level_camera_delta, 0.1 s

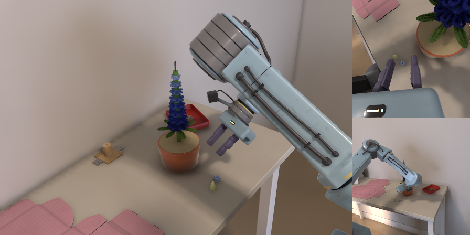R 68 572 789, -70 63 -33, -44 -2 90, 36. Camera 665, -2 53 85, 100 4 0

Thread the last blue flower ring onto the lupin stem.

R511538487500500499500
